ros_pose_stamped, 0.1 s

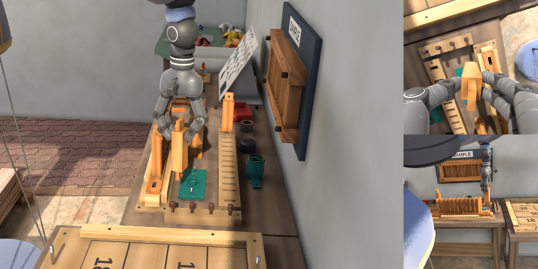R 813 -345 196, 0 0 -100, -95 31 0, 26, tips 0 -24 176, 15 24 178, -15 24 178. Base. Camera 909 -1468 698, -3 91 -41, 100 5 4
pose: {position: {x: 0.8135, y: -0.3452, z: 0.1962}, orientation: {x: 0.588, y: -0.809, z: -0.001, w: 0.001}}
gripper: {position: 0.0261}
thumb: {thumb_x: 0.0000, thumb_y: -0.0242, thumb_z: 0.1760}
index: {index_x: 0.0152, index_y: 0.0244, index_z: 0.1776}
middle: {middle_x: -0.0152, middle_y: 0.0244, middle_z: 0.1776}
base: {forward: 0.0000, left: 0.0000, turn_left: 0.000}

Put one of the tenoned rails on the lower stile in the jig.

pose: {position: {x: 0.7934, y: -0.3427, z: 0.1955}, orientation: {x: 0.650, y: -0.760, z: -0.005, w: 0.002}}
gripper: {position: 0.0116}
thumb: {thumb_x: 0.0000, thumb_y: -0.0060, thumb_z: 0.1685}
index: {index_x: 0.0152, index_y: 0.0101, index_z: 0.1730}
middle: {middle_x: -0.0152, middle_y: 0.0101, middle_z: 0.1730}
